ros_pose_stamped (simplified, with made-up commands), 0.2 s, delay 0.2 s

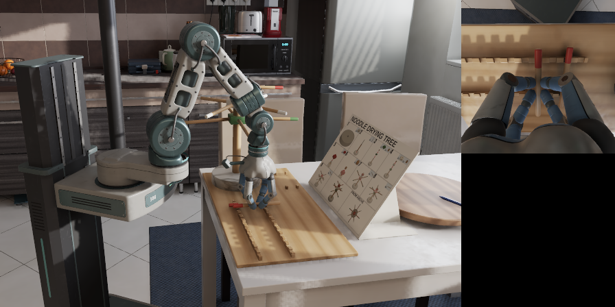R 428 156 812, 0 0 -100, 22 98 0, 17, tips 0 -18 157, 18 0 157, 0 18 157, -18 0 156. Base. Camera 816 -1086 1439, -34 88 -34, 93 36 1
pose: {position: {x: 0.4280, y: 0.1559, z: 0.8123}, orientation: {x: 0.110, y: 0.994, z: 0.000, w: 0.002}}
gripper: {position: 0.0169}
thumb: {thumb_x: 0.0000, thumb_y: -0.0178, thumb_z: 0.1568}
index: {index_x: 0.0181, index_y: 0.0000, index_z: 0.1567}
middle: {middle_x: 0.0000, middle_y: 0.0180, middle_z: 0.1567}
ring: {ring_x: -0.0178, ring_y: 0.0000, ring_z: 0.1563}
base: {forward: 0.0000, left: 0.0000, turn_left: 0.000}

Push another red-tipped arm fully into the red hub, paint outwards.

pose: {position: {x: 0.4196, y: 0.1378, z: 0.9190}, orientation: {x: 0.154, y: 0.988, z: -0.001, w: 0.000}}
gripper: {position: 0.0020}
thumb: {thumb_x: 0.0000, thumb_y: -0.0086, thumb_z: 0.1520}
index: {index_x: 0.0040, index_y: 0.0000, index_z: 0.1494}
middle: {middle_x: 0.0000, middle_y: 0.0036, middle_z: 0.1492}
ring: {ring_x: -0.0055, ring_y: 0.0000, ring_z: 0.1497}
base: {forward: 0.0000, left: 0.0001, turn_left: 0.000}
